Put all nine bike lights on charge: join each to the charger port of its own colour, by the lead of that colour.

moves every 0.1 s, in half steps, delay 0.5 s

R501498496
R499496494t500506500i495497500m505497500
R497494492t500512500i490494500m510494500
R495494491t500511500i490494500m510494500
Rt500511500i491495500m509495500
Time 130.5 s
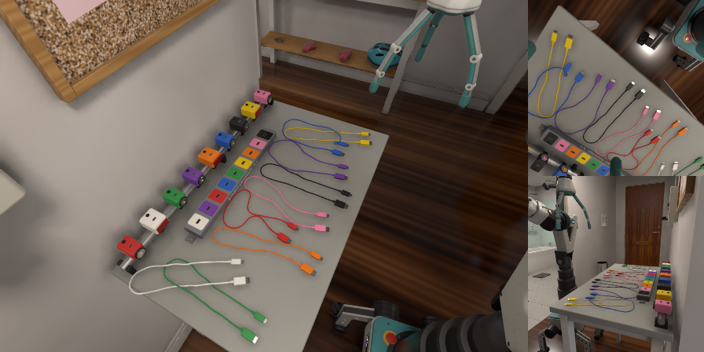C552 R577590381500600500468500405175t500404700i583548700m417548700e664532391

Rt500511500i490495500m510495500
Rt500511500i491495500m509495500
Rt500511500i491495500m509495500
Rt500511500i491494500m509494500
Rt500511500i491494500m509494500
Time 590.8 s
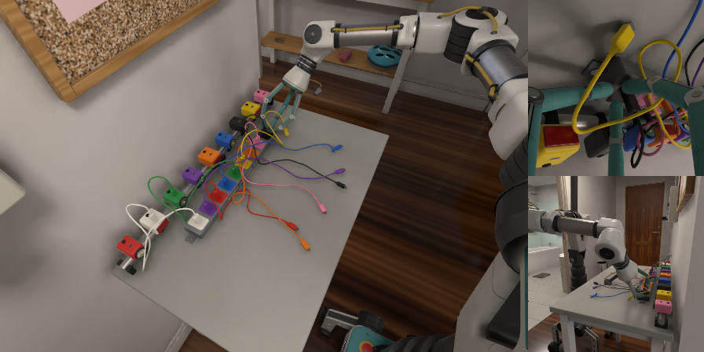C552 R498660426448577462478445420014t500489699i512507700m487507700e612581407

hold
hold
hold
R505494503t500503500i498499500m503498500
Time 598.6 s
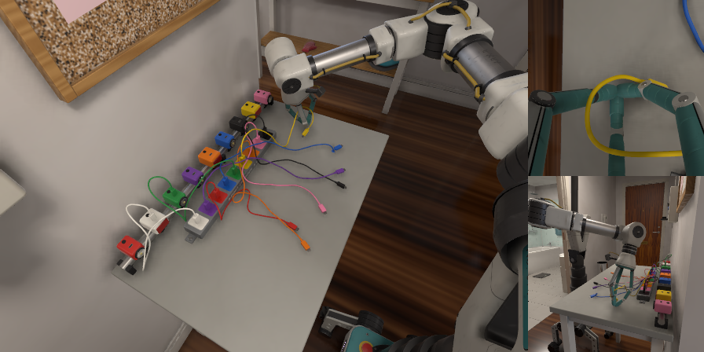C552 R529664436530593522424537447000t500496700i505503701m496503702e597577408

R488452488t500498500i502501500m498501500
R488452490t500495500i505503500m495503500
R488452490t500498500i502501500m498502500
R490452489t500492500i507504500m493504500e488484500
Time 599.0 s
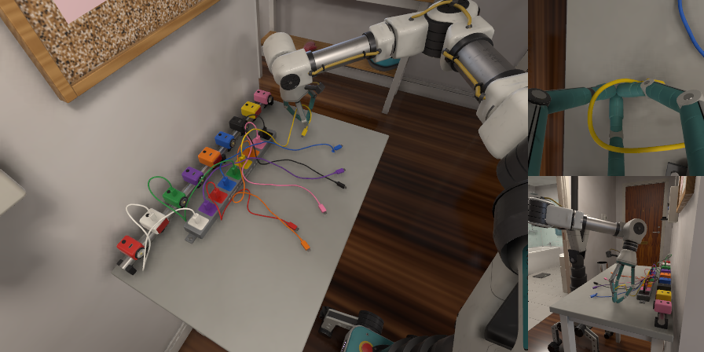C552 R528660435530593522424537447003t500492699i507504700m493504700e597576408

R490452489t500498500i502501500m498501500e486478498
R491450491t500494500i505503500m495503500e488478498
R493450491t500491500i508505500m492505500e492486499
R495454493t500489500i510505500m491505500e492488499
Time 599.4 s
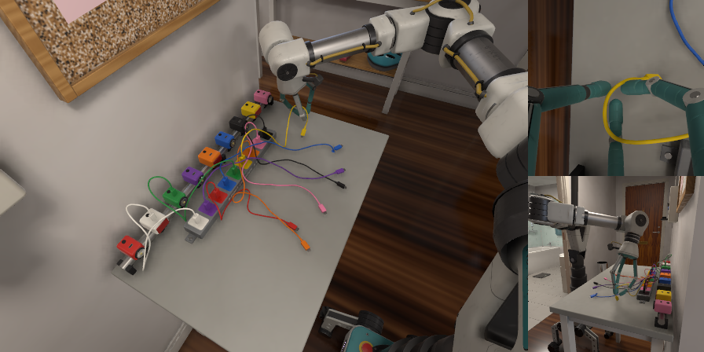C552 R526653433530593522424537447015t500486700i512507700m488507700e596574408

R495456495
R495460495
R501472494
R499484496
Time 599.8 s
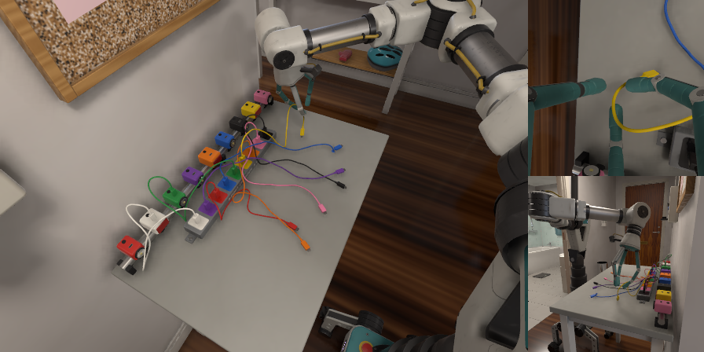C552 R524645432530593522424537447028t500479700i517510700m482510700e594571407

hold
hold
hold
hold
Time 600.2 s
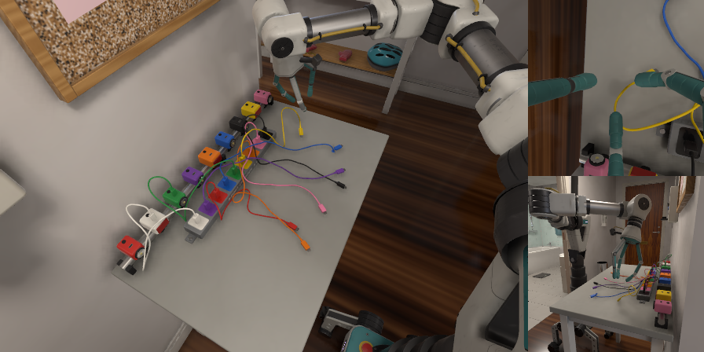C552 R523637431530593522424537447046t500470700i526514700m475514700e593568407

R501500494500508498500t500503500i497499500m503498500
R503500492502516498500t500509500i495498500m505497500
R503502490502526498500t500505500i495497500m505497500
R502504488502534498500t500505500i495497500m505497500
R502506488502540498500t500501500i499499500m501500500
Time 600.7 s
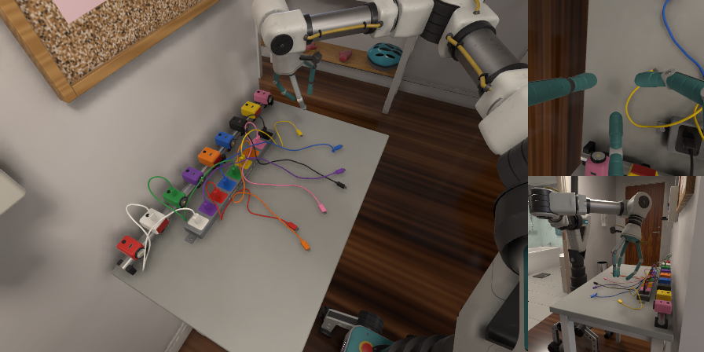C552 R523637432530593522424537447046t500470700i526514700m475514700e593568407

R502508486501544496500t500510497i488493496m512493496e475496498
R502508488501546496500t500502500i497499500m502499500e473486496
R502508488501548496500t500507498i491495497m509495497e475484496
R500508488501548496500t500497502i504502502m496502502e475480494
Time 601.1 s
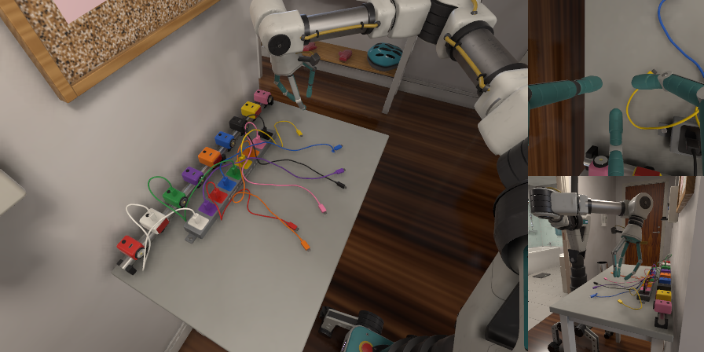C552 R524637431533592520421538453035t500477700i521512700m479512700e592568407

R500510488499548496500t500497501e471484494
R499510490499548496500i505503502e473488494
R499512490499548496500m498501500
R499512490499548496500
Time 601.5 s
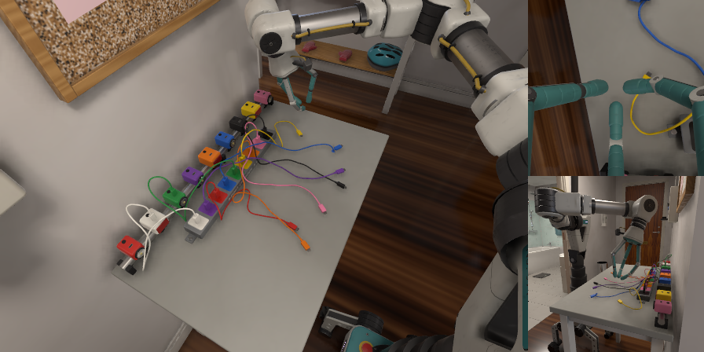C552 R524639428539591512412540474017t500484698i513507698m488507698e588567407

R497514490499546496500
R497512490500546498500
R497514490499548496500
R497514492499548496500
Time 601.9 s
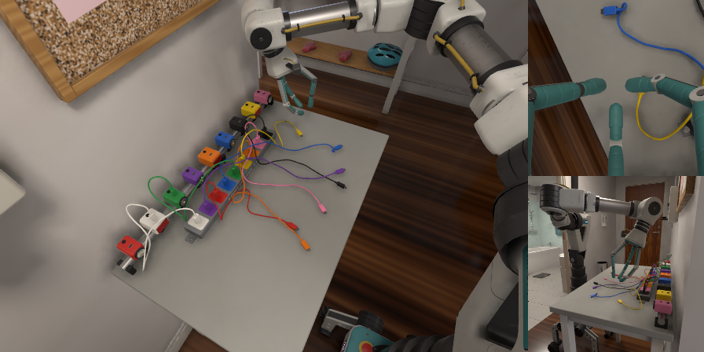C552 R524641426543590500410543500024t500481699i516509700m484509700e583564406

R495516493499548496500
R493516493500546498500
R493516495498546498500
R493516495498546498500e490508499
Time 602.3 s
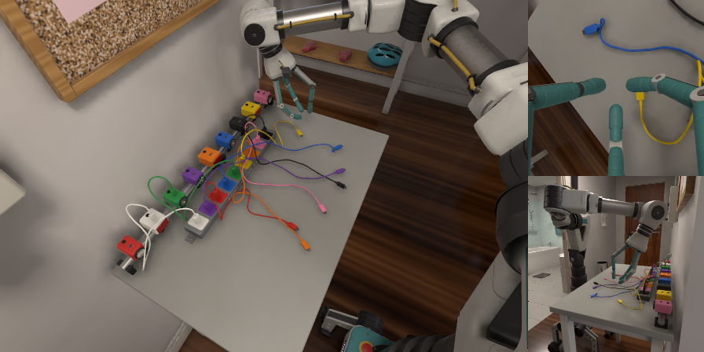C552 R524644424543589487414545525025t500481699i516510700m484509699e580565405

R493518495497548496500
R493516495497546496500
R493514495498542498500
R495512495498534500500
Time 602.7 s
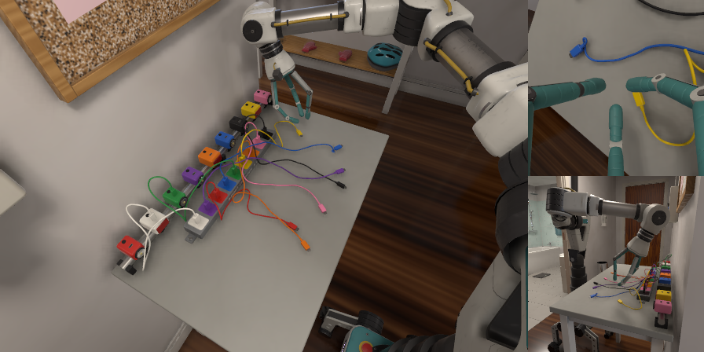C552 R523647422540588475426547548025t500481699i516510700m483509699e579567405

R495510497498526500500
R497506496500516500500
R499502496500508500500
hold
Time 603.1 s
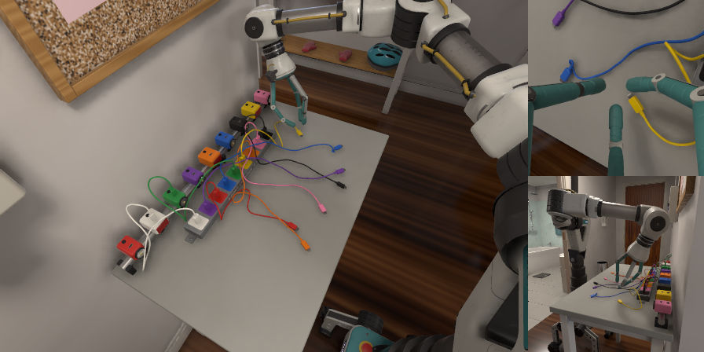C552 R521650421533587464443549565025t500481699i516510700m483509699e578569405

R502496498
hold
hold
R505502503498502500500t500501499i498499499m502499499
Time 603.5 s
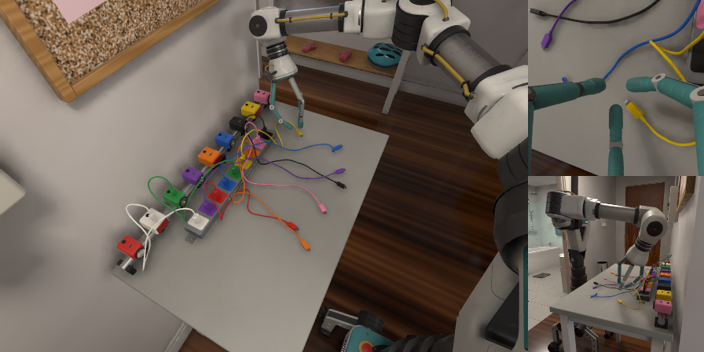C552 R519652421526586457455550574025t500481699i516510700m483509699e579570406

R510508511494504501500t500506499i492495498m507496498
R516520524488506504500t500501500i498499500m501500500
R518528530484508504500t500504499i495497498m505497499
R519538532482508505500t500498501i503502501m498501501
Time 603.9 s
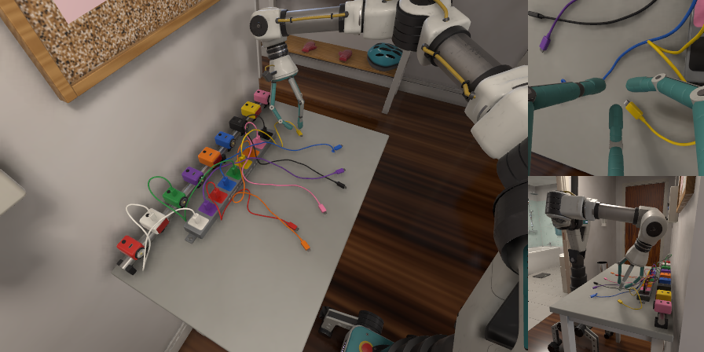C552 R519652421526586457456550574025t500481699i516510700m483509699e579570406

R516544526482508505500m498501501
R511544517483510507500t500498501
R509540509483510507500
R507532503484508504500
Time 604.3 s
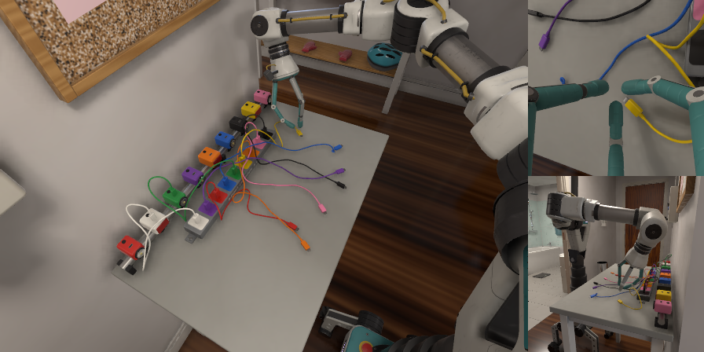C552 R520654423524585454457552573016t500485699i512507698m488507698e578572406

R504522497488506504500
hold
hold
Rm499503501
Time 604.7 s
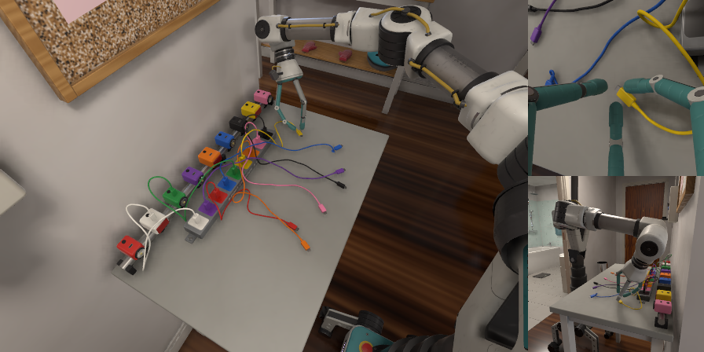C552 R522661427519580443459559569020t500483700i514508699m486508699e572579404

Rt500503500i498499500m501501501
R503500493t500505500i496498500m503500501
Rt500505500i496498500m503500501
Rt500505500i500499500m499502501
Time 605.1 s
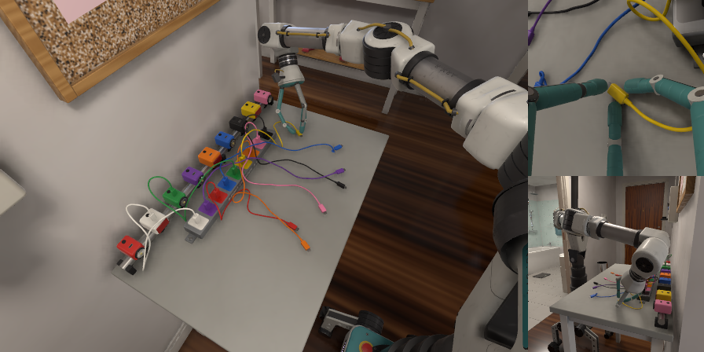C552 R522666428515576436460563566020t500483700i514508699m486506698e566585402

Rt500505500i500500499
R503498492500500500500t500505500
Rt500505500i499500500
Rt500501500i499500500m500502501
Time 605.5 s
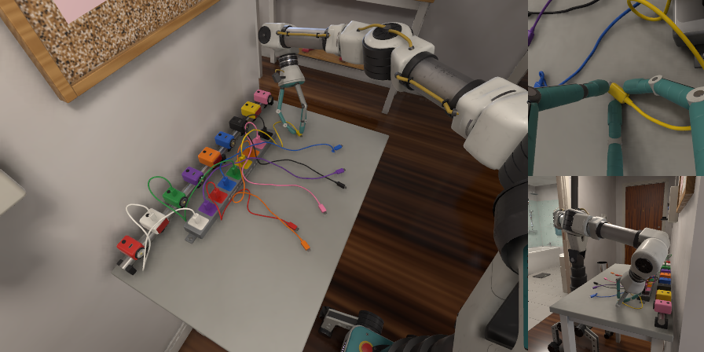C552 R522666428515576436460563566015t500486700i513507699m488505699e565585402

Rt500504498i494497498m506499499
Rt500508496i488493495m512496496
R503496493t500510495i484491494m515494494
Ri485492494
